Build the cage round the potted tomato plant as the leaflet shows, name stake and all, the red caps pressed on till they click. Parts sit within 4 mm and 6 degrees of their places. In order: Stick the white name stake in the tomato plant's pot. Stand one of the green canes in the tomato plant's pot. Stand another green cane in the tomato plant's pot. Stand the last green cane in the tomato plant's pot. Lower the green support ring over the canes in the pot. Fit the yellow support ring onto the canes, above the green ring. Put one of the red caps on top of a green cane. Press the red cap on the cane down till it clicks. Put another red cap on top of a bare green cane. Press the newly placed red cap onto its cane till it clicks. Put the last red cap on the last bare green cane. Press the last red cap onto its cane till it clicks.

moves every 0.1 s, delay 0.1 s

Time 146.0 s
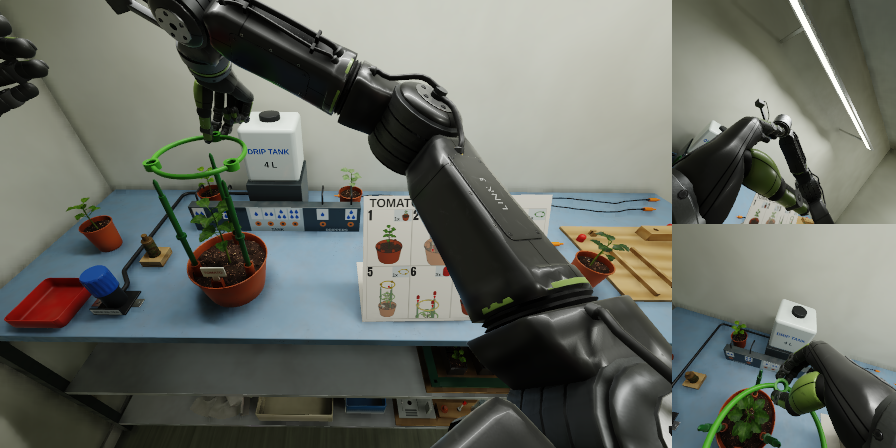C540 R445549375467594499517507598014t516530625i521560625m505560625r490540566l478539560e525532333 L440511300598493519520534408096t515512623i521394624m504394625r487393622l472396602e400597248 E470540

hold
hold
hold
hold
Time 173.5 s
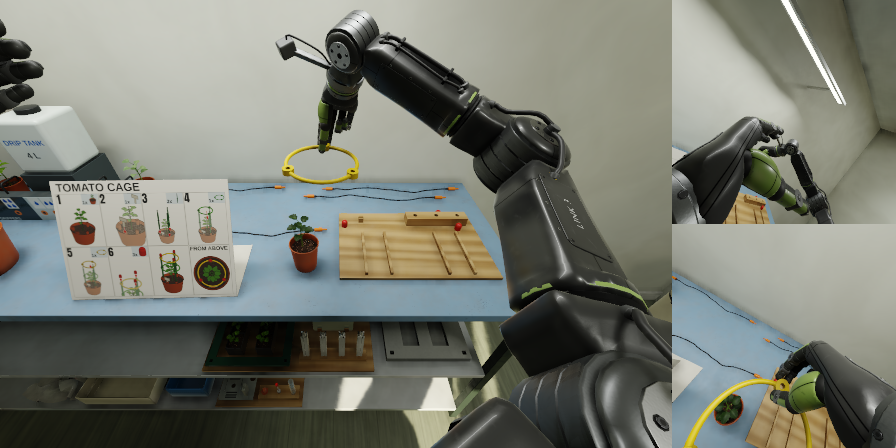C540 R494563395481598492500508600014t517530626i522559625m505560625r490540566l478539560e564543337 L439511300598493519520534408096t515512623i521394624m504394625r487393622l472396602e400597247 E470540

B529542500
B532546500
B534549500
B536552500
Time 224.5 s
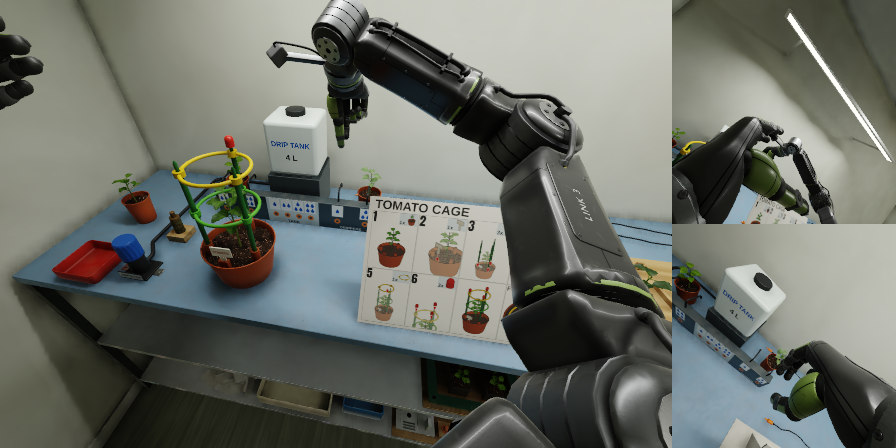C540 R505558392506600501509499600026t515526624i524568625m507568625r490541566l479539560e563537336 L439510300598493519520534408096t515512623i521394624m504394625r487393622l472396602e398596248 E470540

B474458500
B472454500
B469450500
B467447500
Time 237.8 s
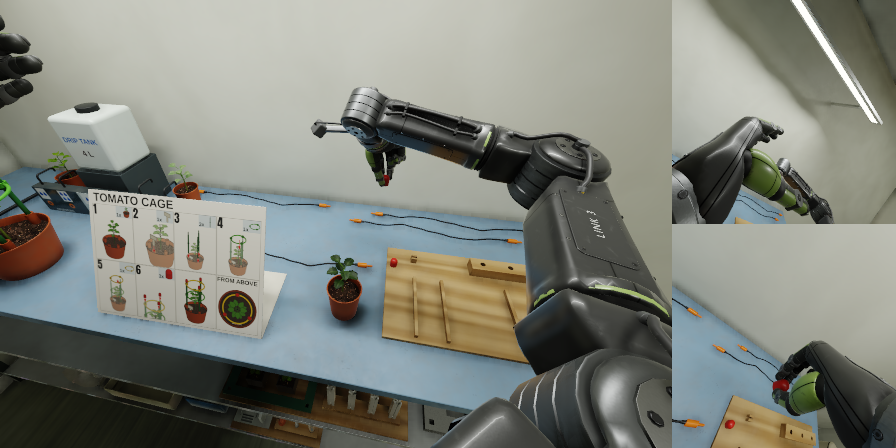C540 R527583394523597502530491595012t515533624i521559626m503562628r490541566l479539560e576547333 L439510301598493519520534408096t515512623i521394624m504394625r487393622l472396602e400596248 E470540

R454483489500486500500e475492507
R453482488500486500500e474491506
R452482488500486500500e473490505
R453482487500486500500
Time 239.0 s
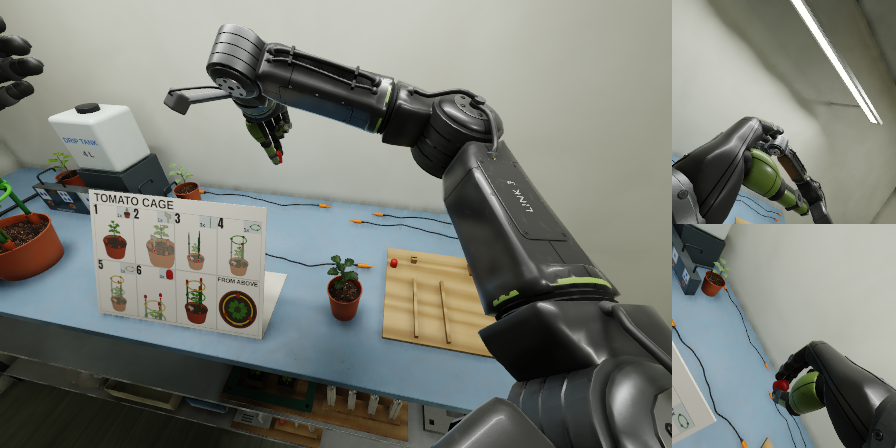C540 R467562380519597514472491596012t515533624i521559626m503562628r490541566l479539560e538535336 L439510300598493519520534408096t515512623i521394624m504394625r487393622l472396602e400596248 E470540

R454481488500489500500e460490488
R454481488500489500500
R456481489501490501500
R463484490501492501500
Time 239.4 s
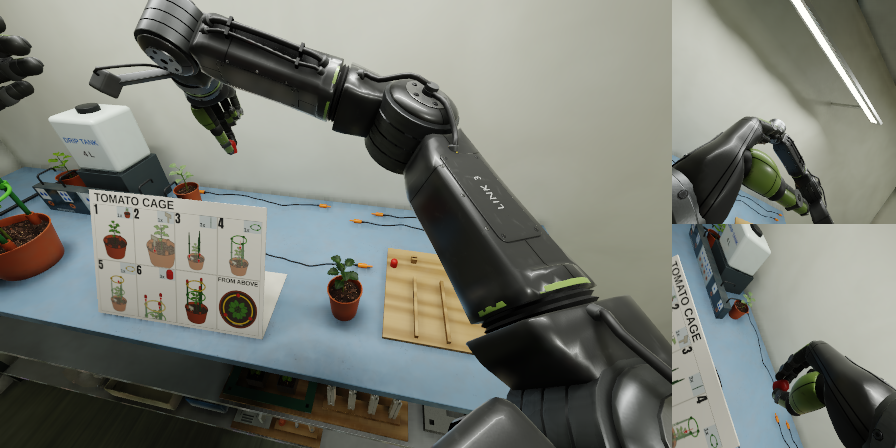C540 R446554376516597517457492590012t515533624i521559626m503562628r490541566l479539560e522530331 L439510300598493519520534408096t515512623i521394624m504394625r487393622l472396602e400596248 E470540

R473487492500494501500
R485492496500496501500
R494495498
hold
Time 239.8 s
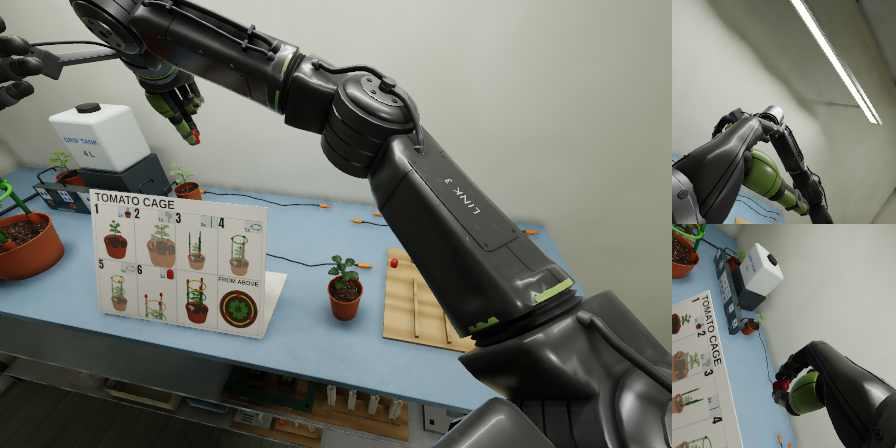C540 R433549373514597518448492585012t515533624i521559626m503562628r490541566l479539560e511528325 L439510300598492519520534408096t515512623i521394624m504394625r487393622l472396602e401596248 E470540

hold
hold
hold
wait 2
R503500500
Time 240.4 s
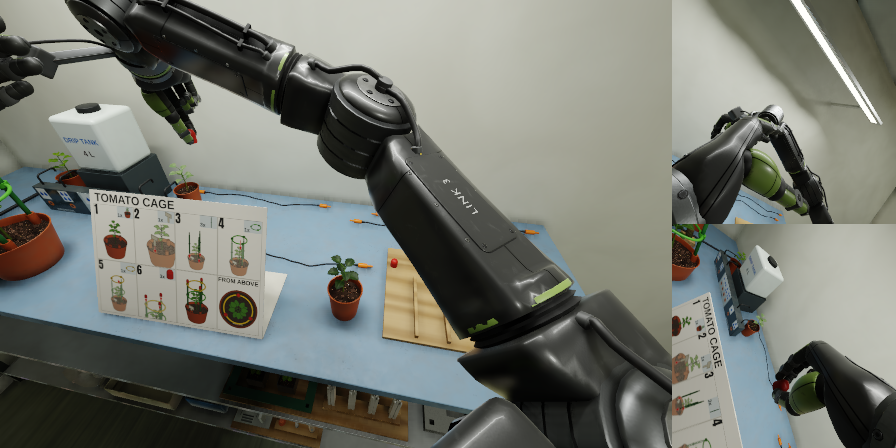C540 R433548372514597519448491585012t515533624i521559626m503562628r490541566l479539560e510528325 L439510300598493519520534408096t515512623i521394624m504394625r487393622l472396602e401596248 E470540

R504500500
hold
hold
hold
B501501500
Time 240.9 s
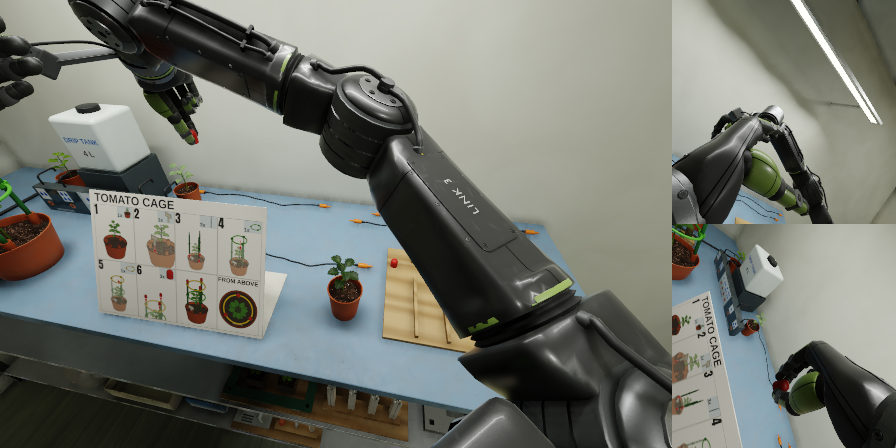C540 R433549373514597519448491585012t515533624i521559626m503562628r490541566l479539560e510528325 L439510300598493519520534408096t515512623i521394624m504394625r487393622l472396602e400596248 E470540

B503504500
B506510500
B510516500
B513522500
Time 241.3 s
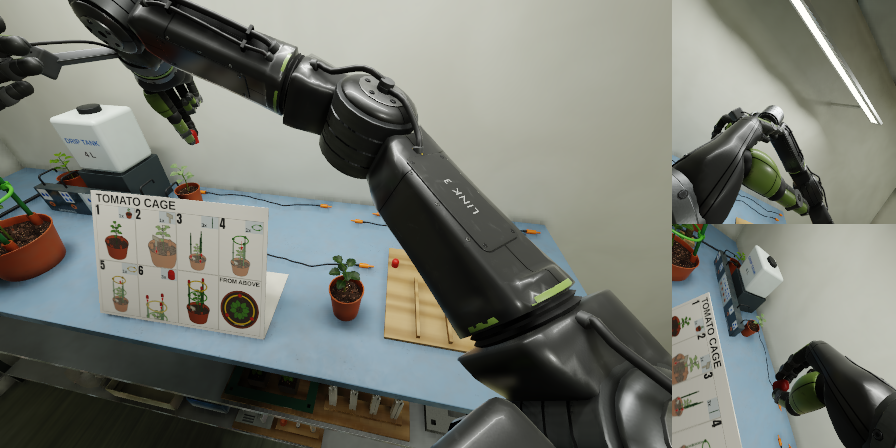C540 R433549373513597518448491585012t515533624i521559626m503562628r490541566l479539560e509528325 L439510300598493519520534408096t515512623i521394624m504394625r487393622l472396602e399596248 E470540

B517527500
B520532500
B523537501
B526542501
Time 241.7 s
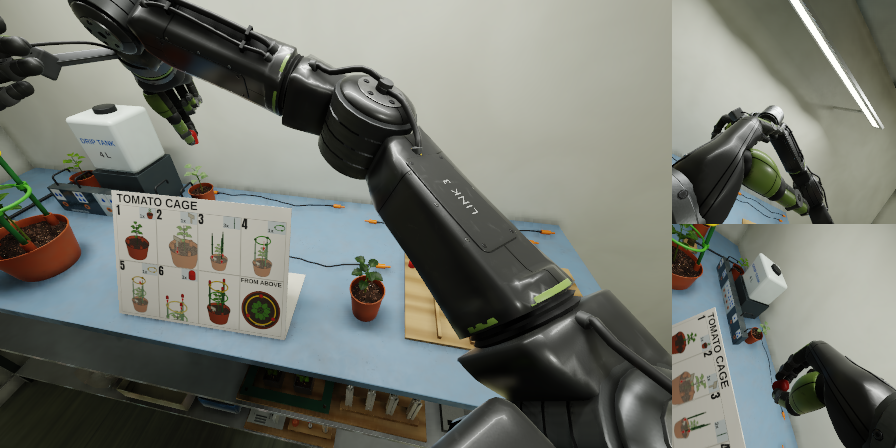C540 R433549373514597518448491585012t515533624i521559626m503562628r490541566l479539560e509528325 L439510301598493519520534408096t515512623i521394624m504394625r487393622l472396602e400596248 E470540

B529546500
B531549500
B533553500
B535555501
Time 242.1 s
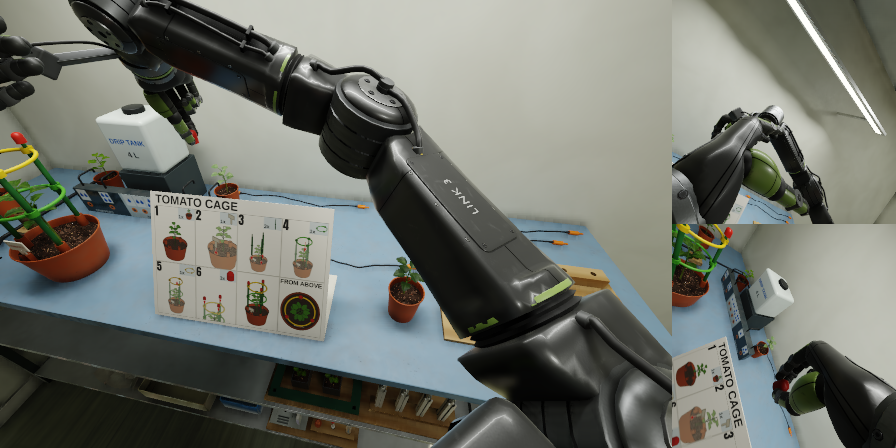C540 R433549373514597518448491585012t515533624i521559626m503562628r490541566l479539560e509528325 L439510301598493519520534408096t515512623i521394624m504394625r487393622l472396602e400596248 E470540

B537558501
B538560500
B538561500
B539562500
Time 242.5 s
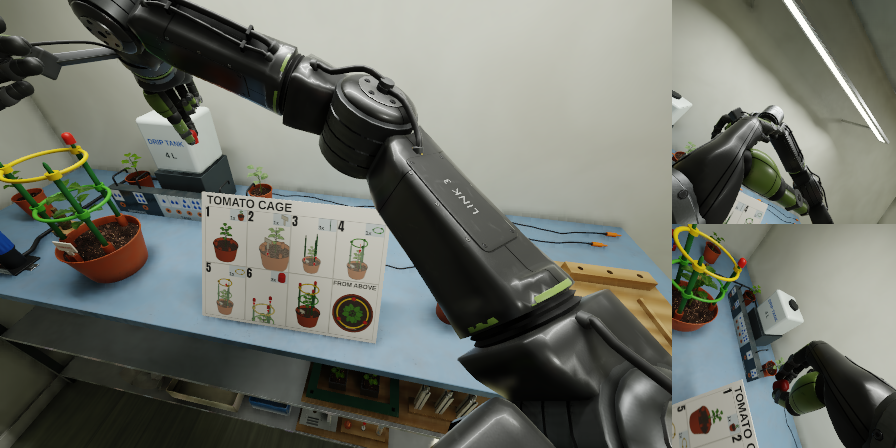C540 R433549373514597518448491585012t515533624i521559626m503562628r490541566l479539560e510528325 L439510300598493519520534408096t515512623i521394624m504394625r487393622l472396602e400596248 E470540

B539562501
B538562501
B537560501
B537559500
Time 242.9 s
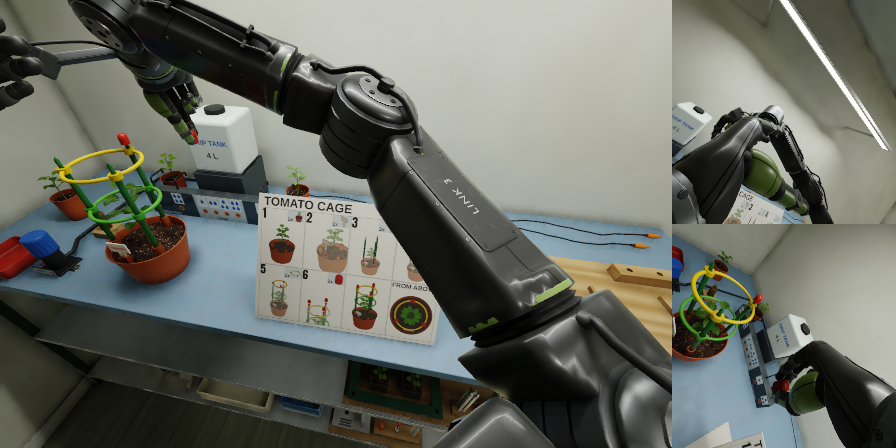C540 R433549373514597518448491585012t515533624i521559626m503562628r490541566l479539560e511528325 L439510300598493519520534408096t515512623i521394624m504394625r487393622l472396602e401596247 E470540

B536557500
B535554500
R502499500500499500500 B533552500
R503499500 B530549500
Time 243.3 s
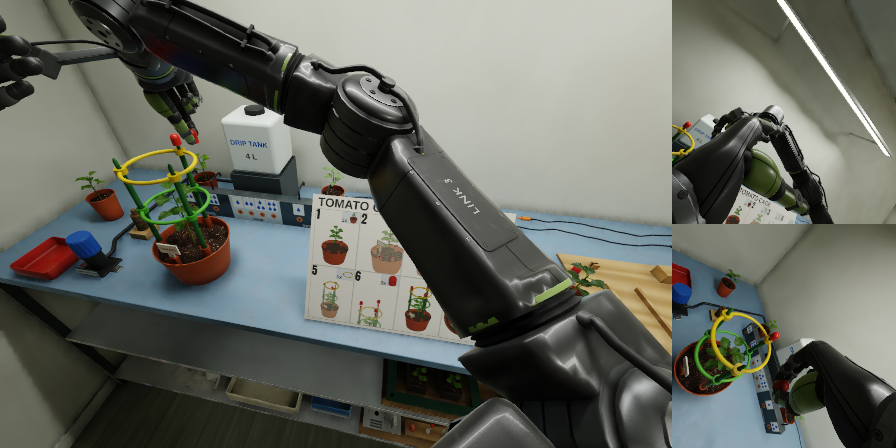C540 R433549373514597519448491585012t515533624i521559626m503562628r490541566l479539560e511528325 L439510300598493519520534408096t515512623i521394624m504394625r487393622l472396602e401596248 E470540

R503499499500500500500 B527544501
B525539501
B522535500
B519530500
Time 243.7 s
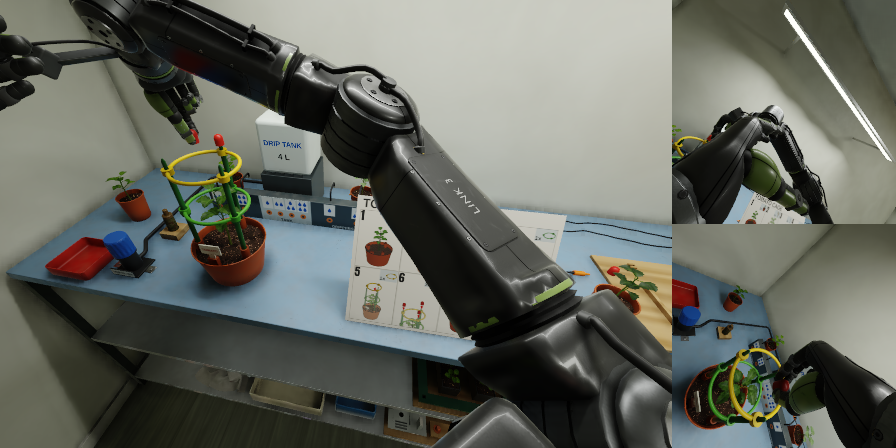C540 R434549373514597519448491585012t515533624i521559626m503562628r490541566l479539560e512528325 L440510300598492519520534408096t515512623i521394624m504394625r487393622l472396602e401596248 E470540

B516525500
B512519500
B508513500
B505507500
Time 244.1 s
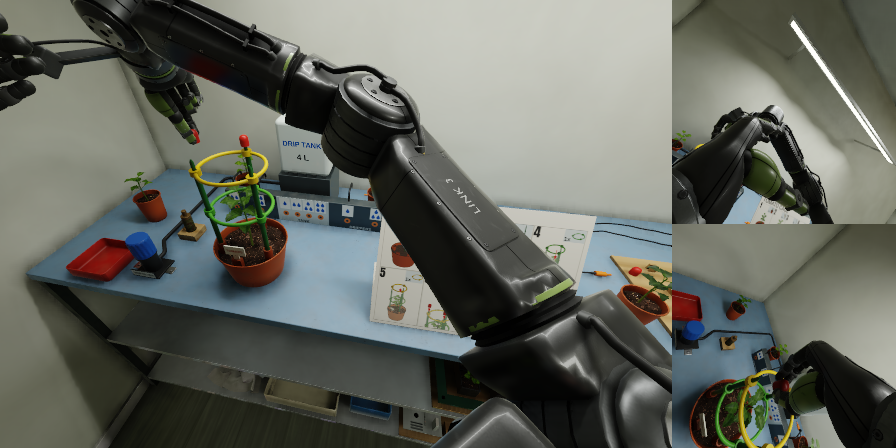C540 R434549373514597519448491585012t515533624i521559626m503562628r490541566l479539560e512528325 L440510300598492519520534408096t515512623i521394624m504394625r487393622l472396602e402596248 E470540

hold
hold
hold
hold
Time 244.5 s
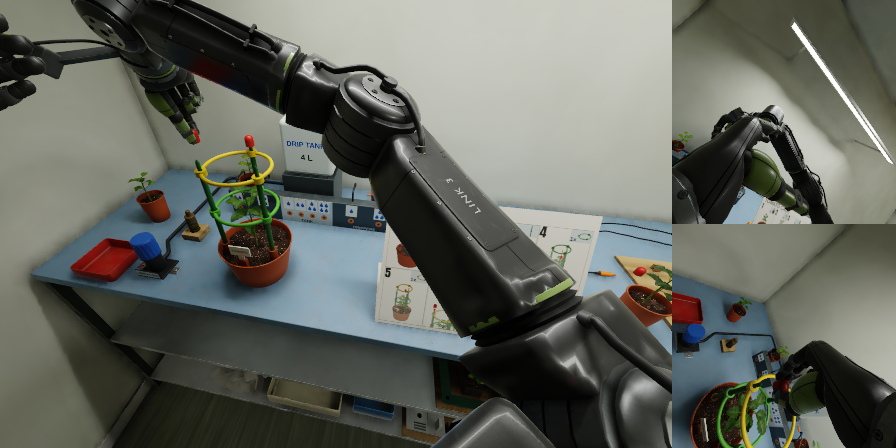C540 R434549373514597519448491585012t515533624i521559626m503562628r490541566l479539560e511528325 L440510300598493519520534408096t515512623i521394624m504394625r487393622l472396602e401596248 E470540

hold
hold
R501499499
hold
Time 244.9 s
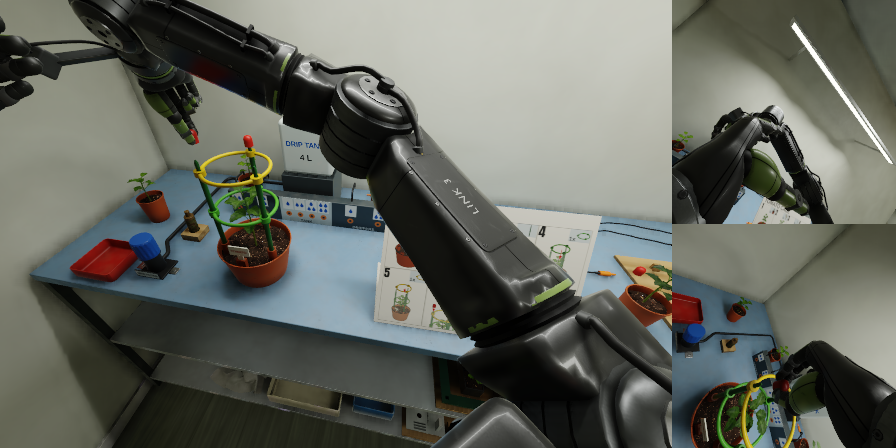C540 R433549373514597519448491585012t515533624i521559626m503562628r490541566l479539560e510528325 L439510300598493519520534408096t515512623i521394624m504394625r487393622l472396602e401596248 E470540

hold
R501503500
R499508501
R498511501
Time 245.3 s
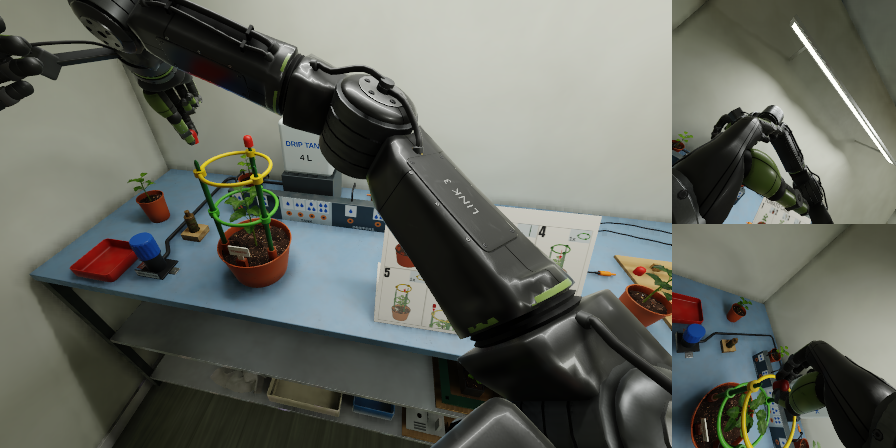C540 R433549373514597519448491585012t515533624i521559626m503562628r490541566l479539560e510528325 L439510300598493519520534408096t515512623i521394624m504394625r487393622l472396602e400596248 E470540

R497511501
R499508500
R500503500
hold
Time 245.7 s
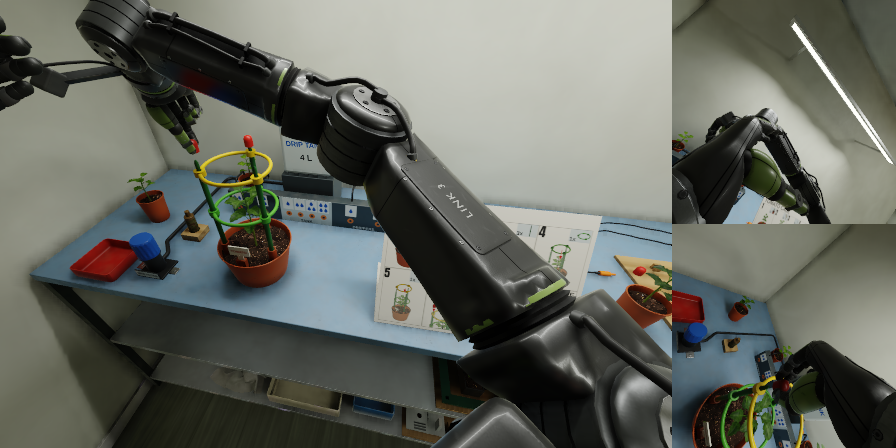C540 R432554373514597519448491585012t515533624i521559626m503562628r490541566l479539560e509531326 L439510300598493519520534408096t515512623i521394624m504394625r487393622l472396602e401596248 E470540

R502499499
hold
hold
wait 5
R500503498504500500500
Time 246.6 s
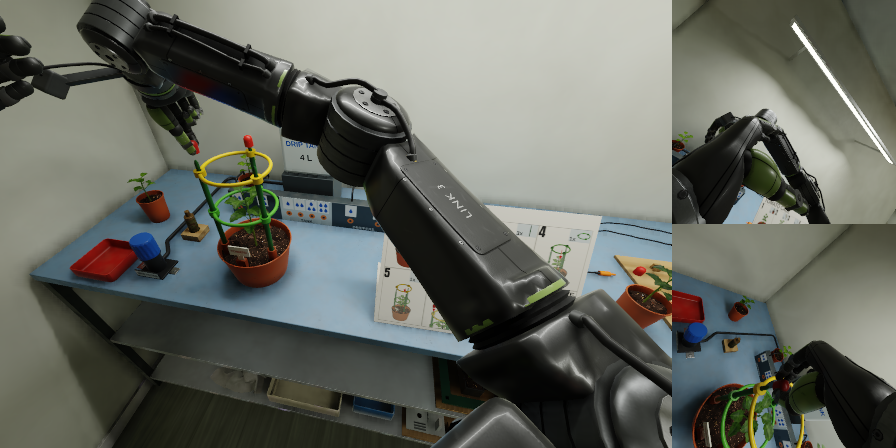C540 R432554374514597519448491585012t515533624i521559626m503562628r490541566l479539560e509531326 L439510300598493519520534408096t515512623i521394624m504394625r487393622l472396602e401596248 E470540

R499507497508500500500
R500510498509500499500
R500510499507500499500
R500510499
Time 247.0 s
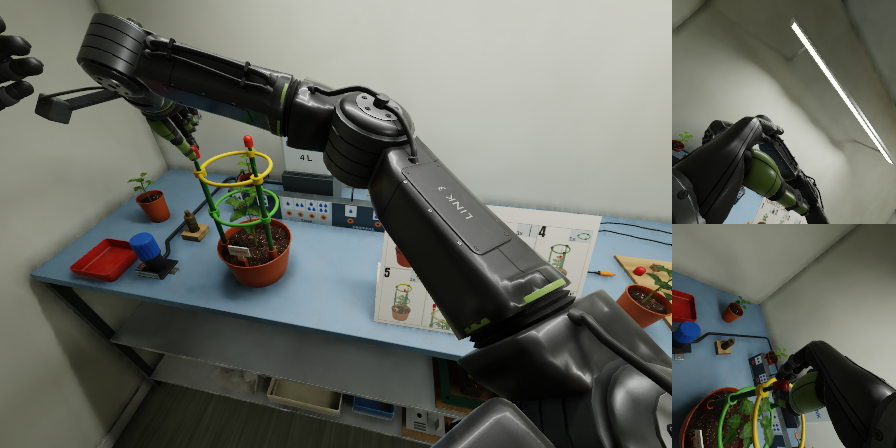C540 R431558373515595529448483583012t515533624i521559626m503562628r490541566l479539560e511533327 L439510300598493519520534408096t515512623i521394624m504394625r487393622l472396602e401596248 E470540

R501508499
R502505499
R502502499
hold
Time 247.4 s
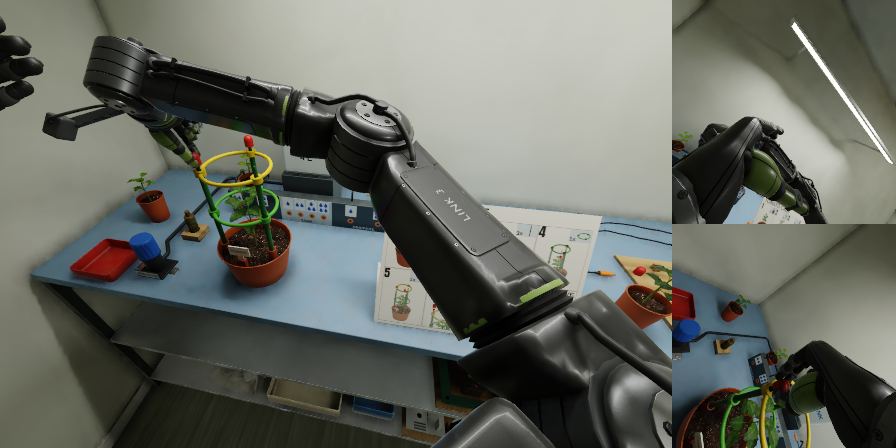C540 R430561373515594530447482583012t515533624i521559626m503562628r490541566l479539560e511535328 L439510300598493519520534408096t515512623i521394624m504394625r487393622l472396602e401596248 E470540

hold
Rt499501500i500498499m500497499
Rt500501500i500499500m500499500
Rt500499500i500501500m500501500
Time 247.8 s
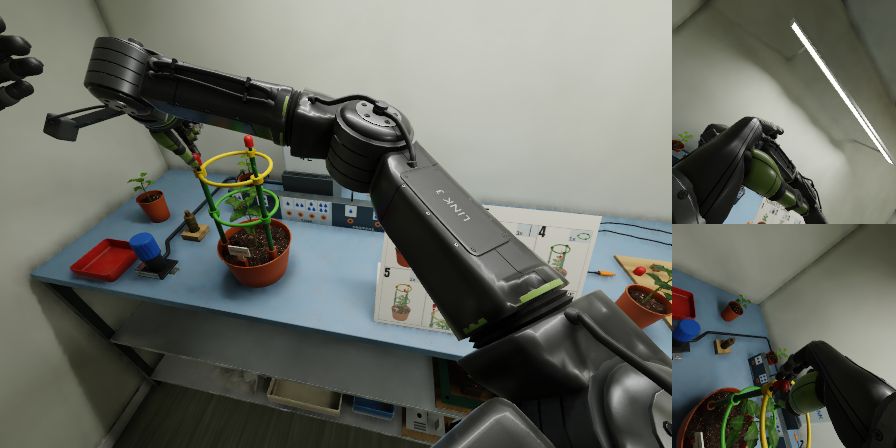C540 R430561373515594530447482583013t515532625i521559626m503562628r490541566l479539560e511535328 L439510300598493519520534408096t515512623i521394624m504394625r487393622l472396602e401596248 E470540

Rt500498500i499504500m500504500
Rt500495500i499506500m499505500
hold
Rt500499500i501504500m501502499
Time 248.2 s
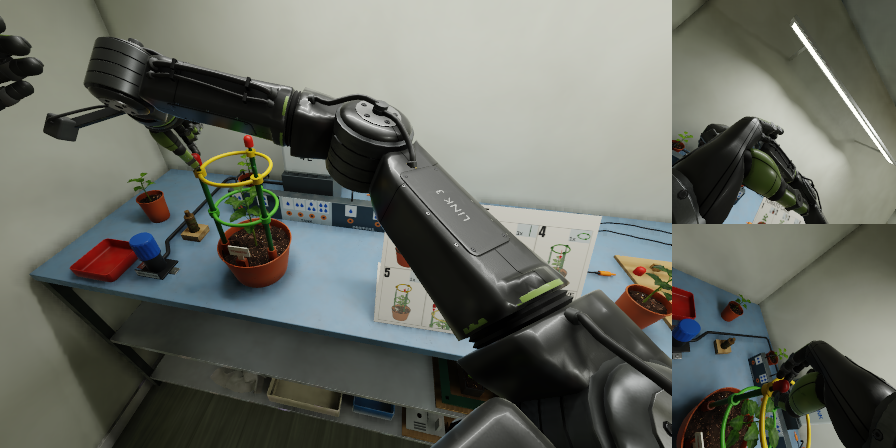C540 R430561373515594530447482583021t515529625i520564626m503566628r490541566l479539560e511535328 L439510300598493519520534408096t515512623i521394624m504394625r487393622l472396602e401596248 E470540

Ri502501499m503499498
Ri503500499
hold
R502498499500500501500i501499500m501499499
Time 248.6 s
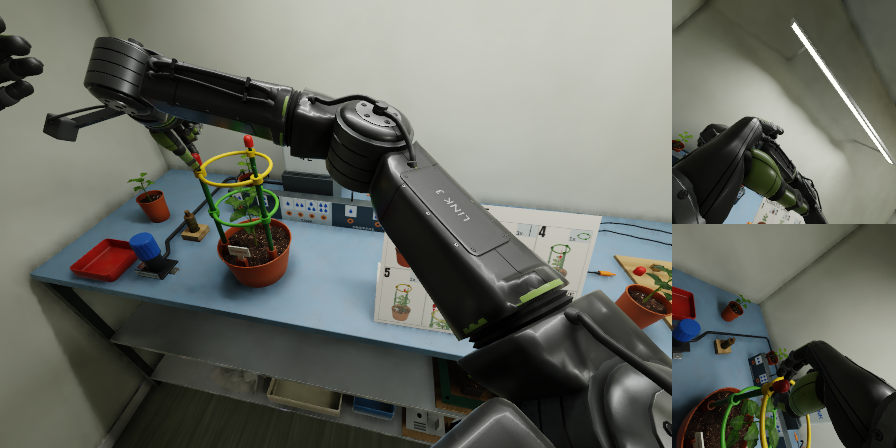C540 R430561373515594530447482583022t515529625i523566625m505566626r490541566l479539560e511535328 L439510300598493519520534408096t515512623i521394624m504394625r487393622l472396602e401596248 E470540

R503497500496499504500
R504495502491499507500
R505494503487498509500
R505494503486498509500
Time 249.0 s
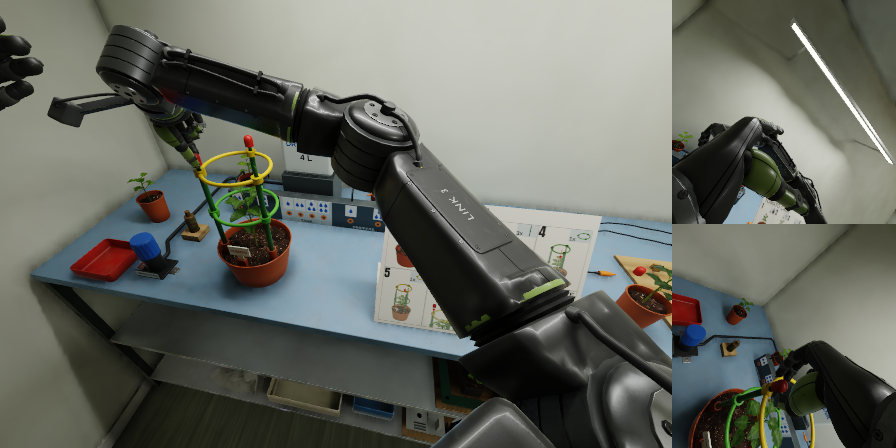C540 R431560374508597522448486584021t515529625i523565626m506565625r490541566l479539560e513535329 L439510300598493519520534408096t515512623i521394624m504394625r487393622l472396602e401596248 E470540

R506495503488498508500
R504496501490499506500
R502497500494500504500 L501499499
R501498499
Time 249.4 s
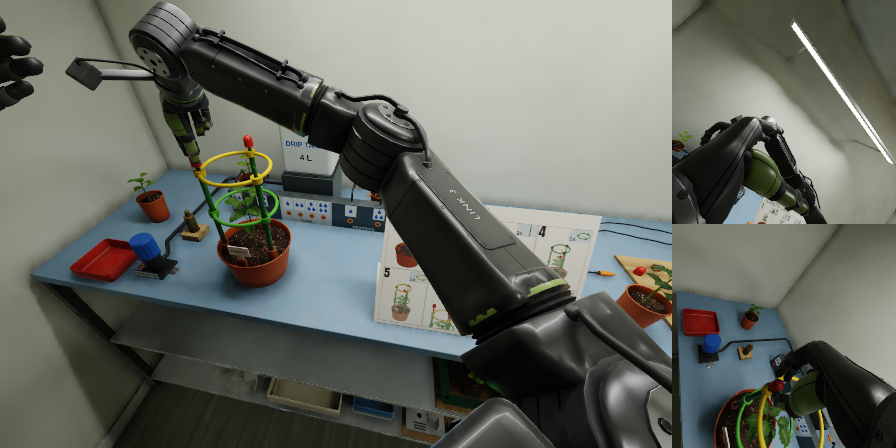C540 R432559374498600505447495585021t515529625i523565626m506565625r490541566l479539560e516537331 L439510300598493519520534408096t515512623i521394624m504394625r487393622l472396602e400596247 E470540

hold
hold
Rt500506500i500495500m500495500
R501499499501499499500
Rt500506500i500494500m500495500
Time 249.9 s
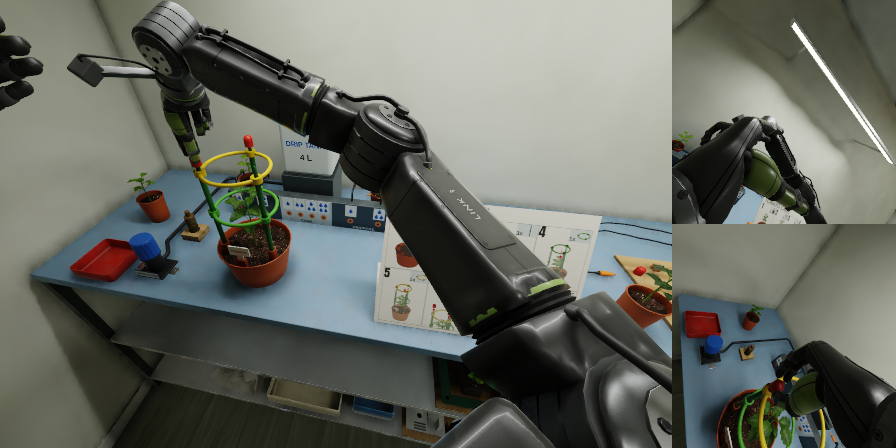C540 R432559374497600504447495585015t515532625i523562626m506562625r490541566l479539560e516537331 L439510300598493519520534408096t515512623i521394624m504394625r487393622l472396602e400596248 E470540

Rt500505500i500495500m500495500
Rt501505498i500497499m500498499
Rt502514495i499494497m500495497r500500498l500500498
Rt502522491i498491496m500492495r500500497
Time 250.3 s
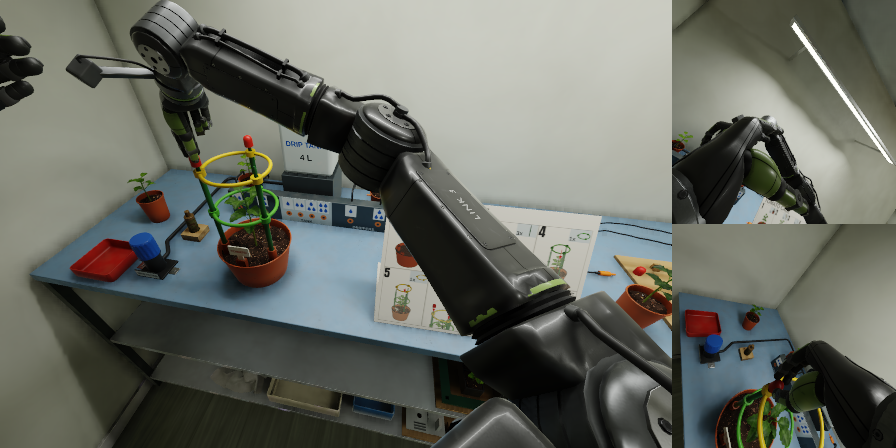C540 R432559374498600505446494584010t515534625i524559626m506560625r490541566l479539560e516537331 L439510300598493519520534408096t515512623i521394624m504394625r487393622l472396602e400596248 E470540

Rt502522491i498490496m499490495l501500497
Ri498489496m499488495r500500497
Rt503520492r500500497l501501497
Rm500487494
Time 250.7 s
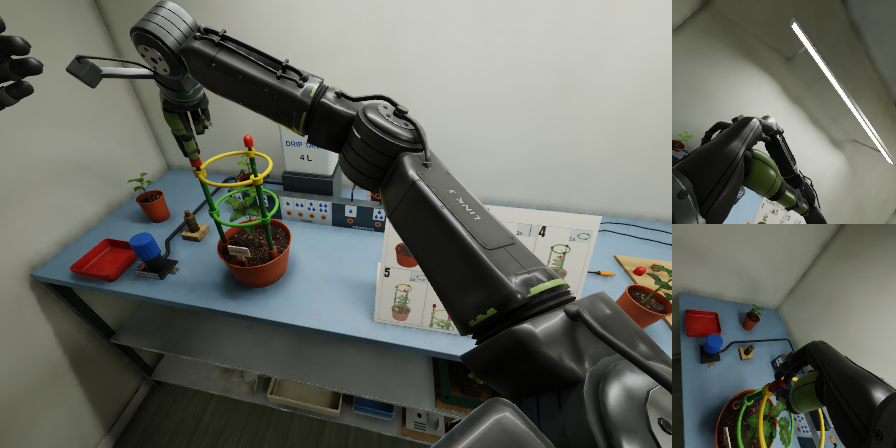C540 R432559374498600505446494584007t514537623i524558625m506561626r490541562l479539556e516537331 L439510300598493519520534408096t515512623i521394624m504394625r487393622l472396602e400596248 E470540

Rr500500497l500500498
R502500500l500500498
R502502500r500501497l500500498
R501504500
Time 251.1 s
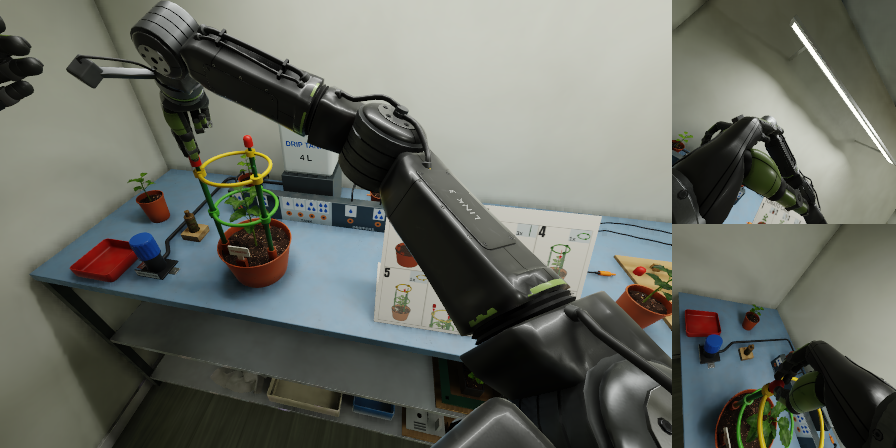C540 R432559374498600505446494584007t515537624i524558625m507560626r491541559l479540553e516537331 L439510300598493519520534408096t515512623i521394624m504394625r487393622l472396602e400596248 E470540

R501506500r499501498l500501499
R501509501
R501511501e500502501
R501512501r500501499l500501499
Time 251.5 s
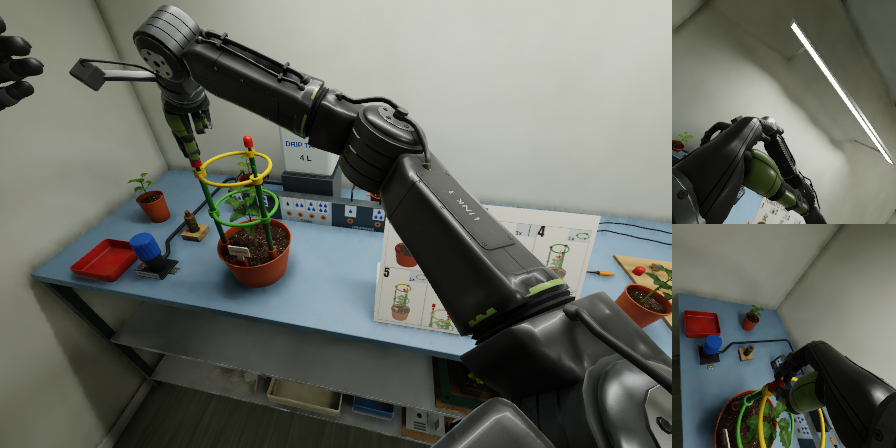C540 R431559375497600506446493584007t515537624i524558625m507560626r490542557l479541552e516537332 L439510301598493519520534408096t515512623i521394624m504394625r487393622l472396602e400596248 E470540

R501513502
R501515502
R501517501t503521492m499489495r500501499
R501518501
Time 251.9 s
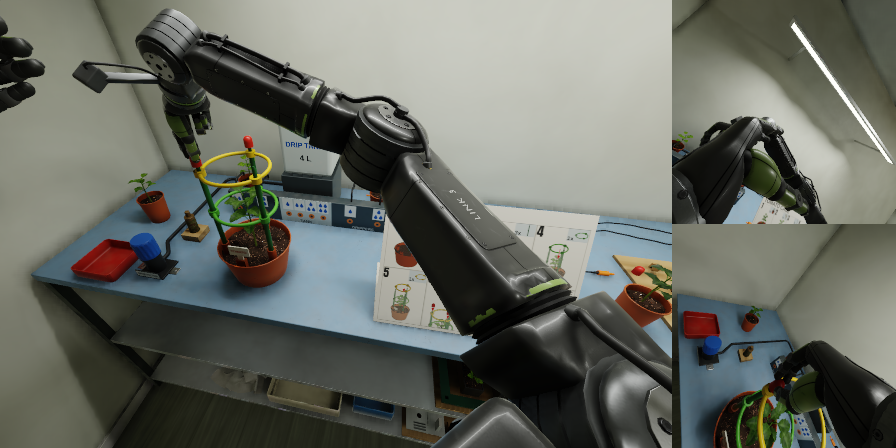C540 R431560376496600506446492584007t514537624i524558625m507561625r490542556l478542551e516537332 L439510301598493519520534408096t515512623i521394624m504394625r487393622l472396602e400597249 E470540

hold
R501515501
R501511500
R502507499
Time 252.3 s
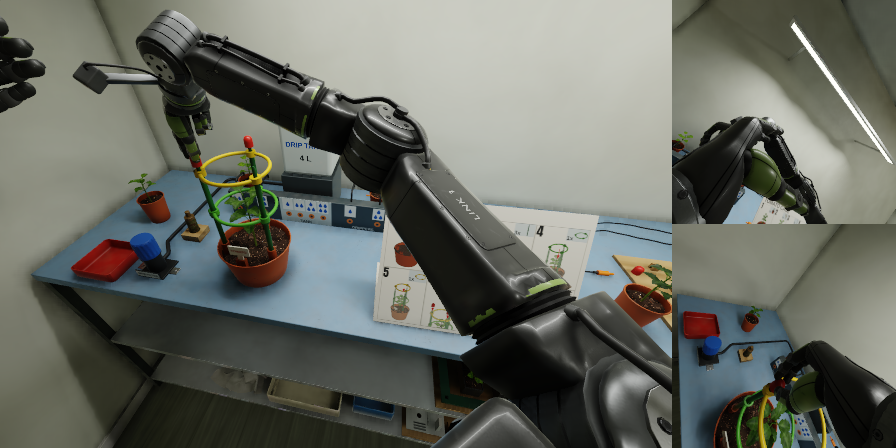C540 R431560376496600506446492584007t514537623i524558625m506561625r490543556l478542551e516537332 L439510301598493519520534408096t515512623i521394624m504394625r487393622l472396602e400597249 E470540

R502503499
R502500498
R502499497
R502498498
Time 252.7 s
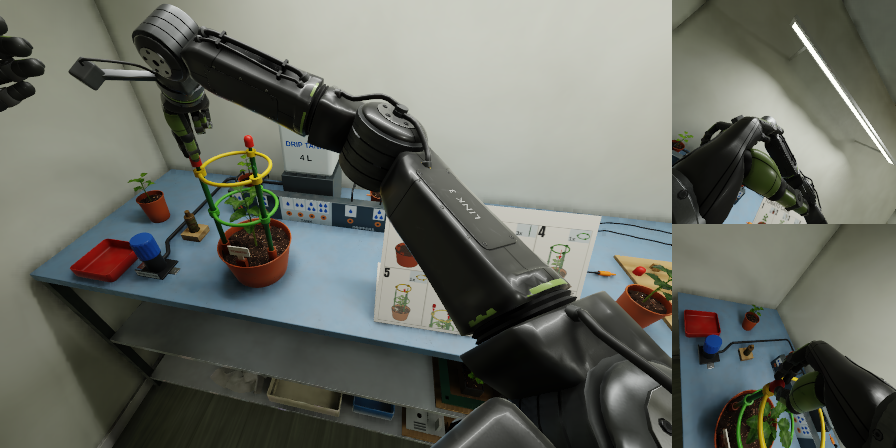C540 R431559375497600505446494584007t514537623i524558625m506561626r490543556l478542551e516536331 L439510301598493519520534408096t515512623i521394624m504394625r487393622l472396602e401596248 E470540

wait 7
Rt502510496i499495498m500494497
Rt501500500i500499500m500499500
Rt500498500i500502500m500502500
Rt500497500i500504500m500505500
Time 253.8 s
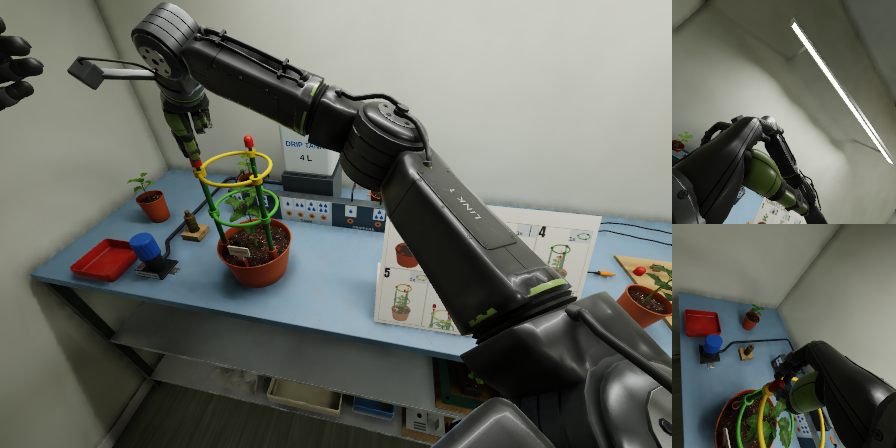C540 R432559374498600505446494584009t514536624i524559625m506561626r490543556l478542551e516536331 L439510300598493519520534408096t515512623i521394624m504394625r487393622l472396602e400596248 E470540

Rt500496500i500505500m500506500
Rm500504500
Rt501496500m500500499r500498504l500499504
Ri500501500m500499500l500499503
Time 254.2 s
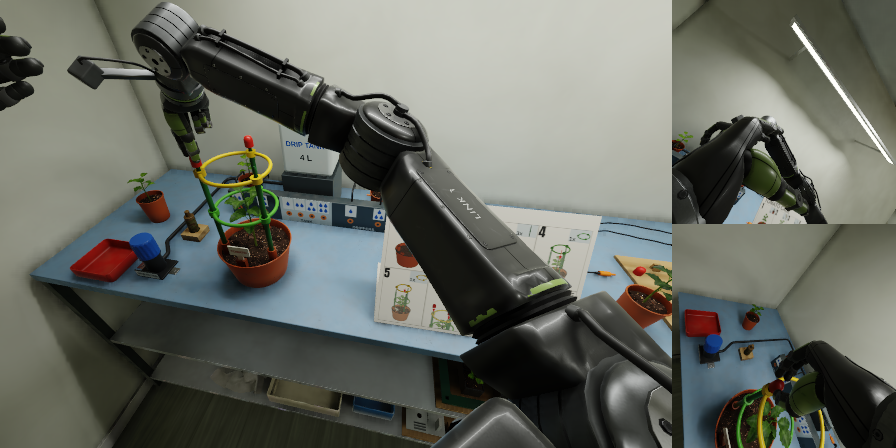C540 R432559374498600505446494584018t514532624i524564625m506567626r490543556l478542551e516536331 L439510300598493519520534408096t515512623i521394624m504394625r487393622l472396602e400596248 E470540

Rm500499500r500498507l501498506
Rm500499500l500499503
Rr500500504l500500503
R502501498t500499501r500500502l500500502
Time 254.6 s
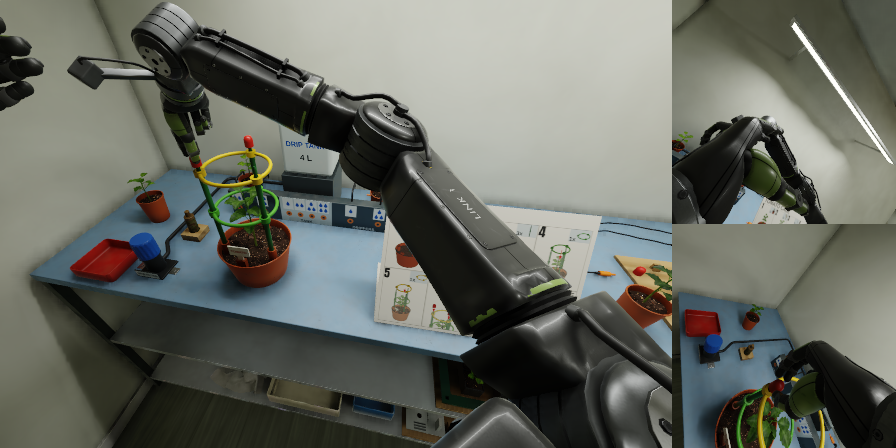C540 R432559374498600505446494584020t515530624i524564625m506565625r490540563l478539557e516536331 L439510300598493519520534408096t515512623i521394624m504394625r487393622l472396602e400596248 E470540

R502502498499500501500r500500502
R502503499r500500502
R502502499l501500501
hold
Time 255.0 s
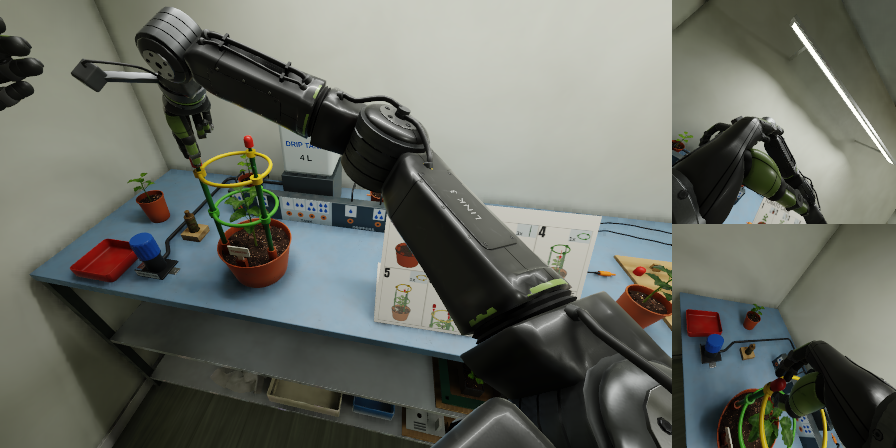C540 R432560374497600504446495584021t514529625i524564625m506565625r490540566l478539559e517537331 L439510300598493519520534408096t515512623i521394624m504394625r487393622l472396602e400596248 E470540

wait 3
R500499499t501506500i500495500m500495500
hold
Rt500506500i500495500m500495500
Rt500503499i499499500m500499500
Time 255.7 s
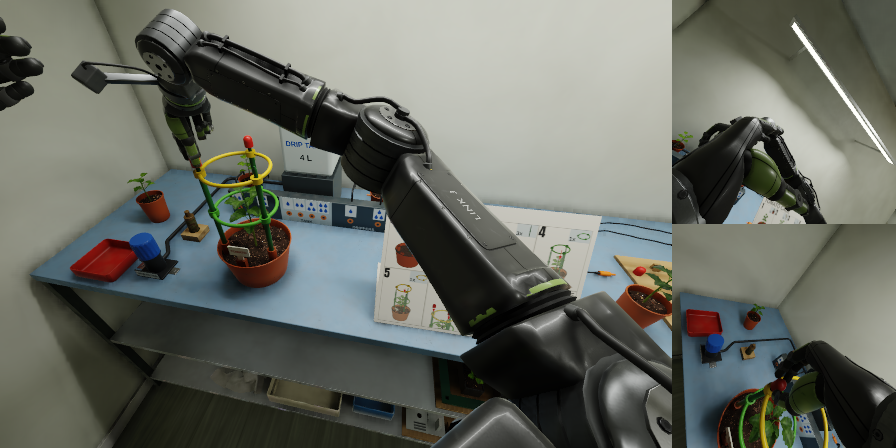C540 R431561374497600504446495584015t515532625i524561625m506562626r490541566l479539559e517537331 L439510300598493519520534408096t515512623i521394624m504394625r487393622l472396602e400596248 E470540

Rt501511497i499496499m500496498r500500499l500500499
Rt502519493i498492497m500492496r500500497l500500497
Rt503524491i498489496m500489495
Rr500500497l501500497
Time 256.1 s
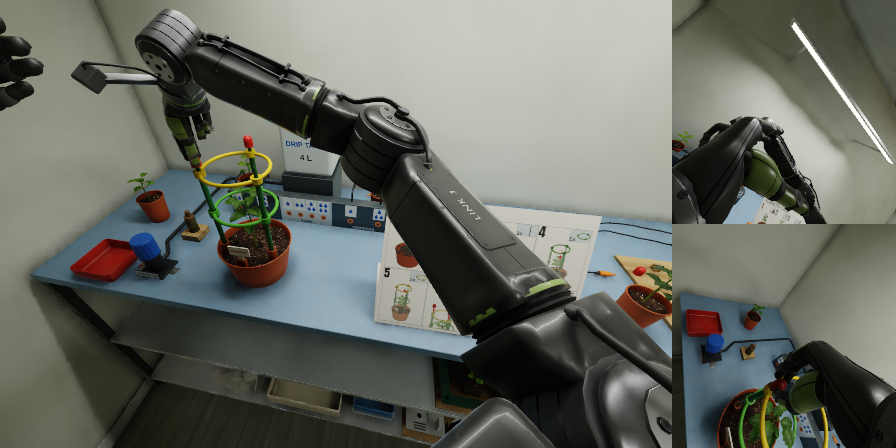C540 R431561374497600504446495584012t515534624i524560626m506561625r490541564l479540557e517537331 L439510300598493519520534408096t515512623i521394624m504394625r487393622l472396602e400596248 E470540

Ri498488496m499488495r500500497
Rr500500497l501501498
Rr500500497l500500498
R501498499
R501497499t502523491m500489495r500501497l500500498
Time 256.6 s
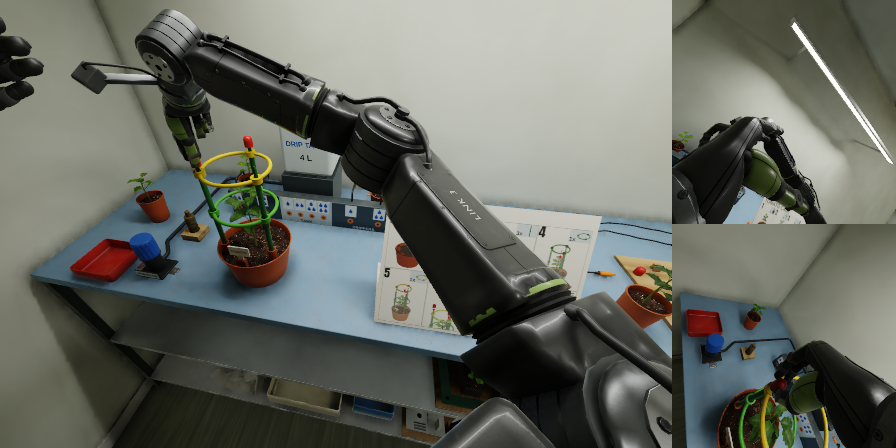C540 R431561374497600504446495584011t515534624i524560625m505560625r490540560l479540554e517537331 L439510300598493519520534408096t515512623i521394624m504394625r487393622l472396602e400596248 E470540

R501496499
R502496499
Rr499501498l500501499
hold
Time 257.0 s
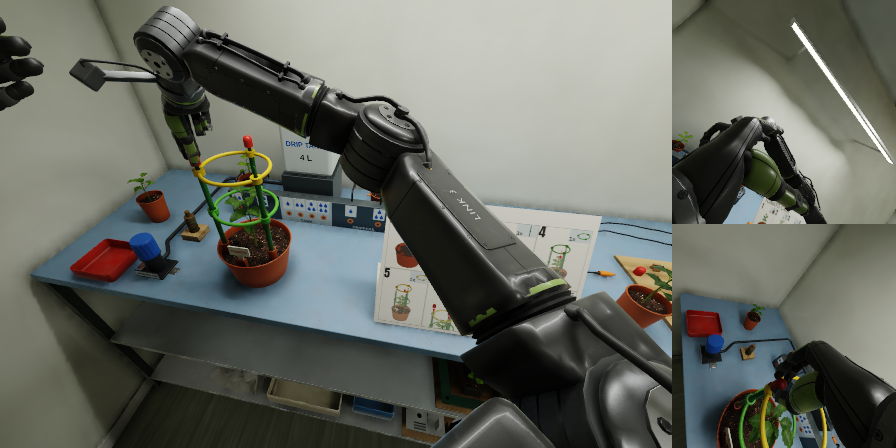C540 R431560374497600504446495584011t515534624i524560625m506560625r491541558l479540552e517537331 L439510300598493519520534408096t515512623i521394624m504394625r487393622l472396602e401596247 E470540

R501499499
hold
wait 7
R502500499
R502502499
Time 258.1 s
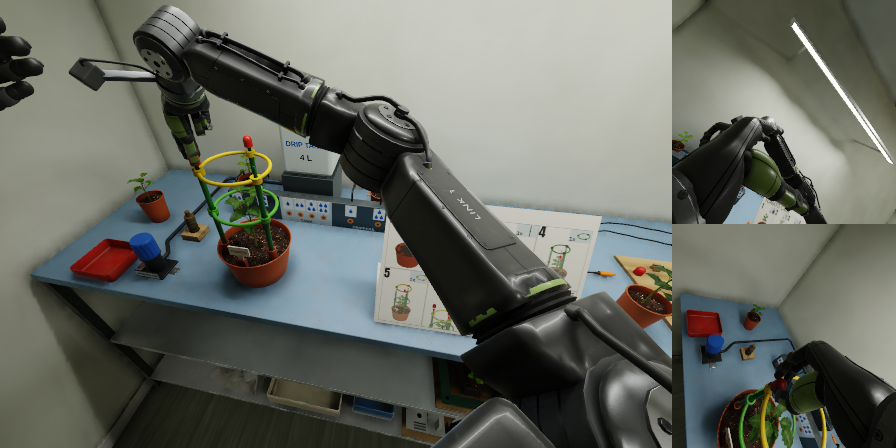C540 R431560374497600504446495584011t515534624i524560625m506560625r490542556l478541551e516537331 L439510300598493519520534408096t515512623i521394624m504394625r487393622l472396602e400596247 E470540

Rt501522491r500501499l500501499
hold
hold
hold
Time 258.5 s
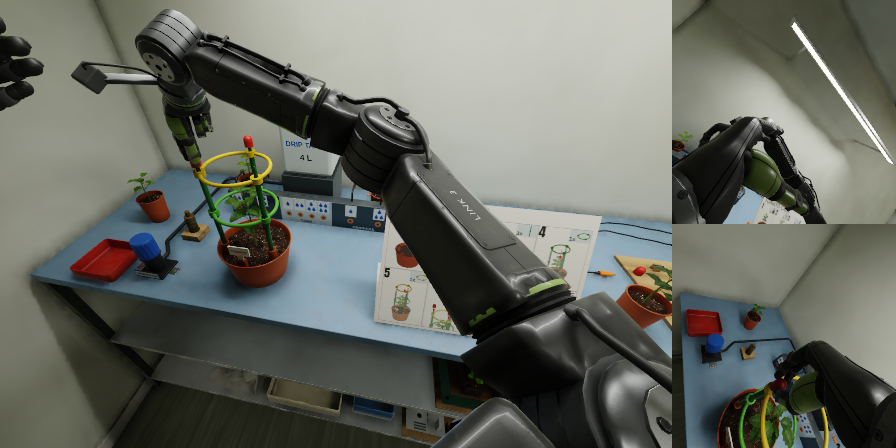C540 R432561374497600504446495584011t515534624i524560625m506560625r490543556l478542551e517537331 L439510300598493519520534408096t515512623i521394624m504394625r487393622l472396602e400596247 E470540

hold
R501498498
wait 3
Rt501511497i499494498m500494498
Rt501500500i500499500m500499500
Rt500498500i500502500m500502500
